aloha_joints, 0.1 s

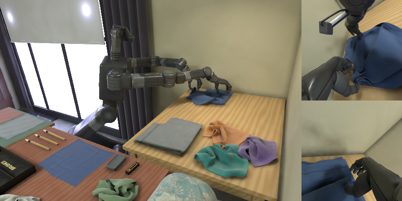R joints 95 -5 -85 21 -127 43 -141, 817 -47 828, 24 0 -97, 97 0 24, 45, tips 15 16 124, 21 77 125, 4 77 125, -13 77 121, -28 79 109. L joints 93 29 -83 86 55 -69 52, 642 92 827, 0 0 -100, -99 16 0, 45, tips 15 -17 125, 21 -77 125, 4 -77 125, -12 -78 122, -27 -79 109. Torso joints 172. Base. Camera 187 -1423 1413, 6 92 -40, 99 -10 -7
[1.629, 0.508, -1.441, 1.508, 0.965, -1.208, 0.908, 0.47, 0.015, -0.017, 0.125, 0.021, -0.077, 0.125, 0.004, -0.077, 0.125, -0.012, -0.078, 0.122, -0.027, -0.079, 0.109, 1.657, -0.080, -1.476, 0.374, -2.216, 0.752, -2.454, 0.47, 0.015, 0.016, 0.124, 0.021, 0.077, 0.125, 0.004, 0.077, 0.125, -0.013, 0.077, 0.121, -0.028, 0.079, 0.109, 0.172, 0.000, 0.000, 0.000]

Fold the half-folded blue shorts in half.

[1.629, 0.519, -1.439, 1.518, 0.955, -1.218, 0.932, 0.48, 0.015, -0.017, 0.125, 0.021, -0.077, 0.125, 0.004, -0.077, 0.126, -0.013, -0.077, 0.122, -0.027, -0.079, 0.109, 1.655, -0.102, -1.471, 0.330, -2.209, 0.723, -2.478, 0.47, 0.015, 0.017, 0.124, 0.021, 0.077, 0.125, 0.004, 0.077, 0.125, -0.013, 0.076, 0.122, -0.027, 0.079, 0.109, 0.172, 0.000, 0.000, -0.001]
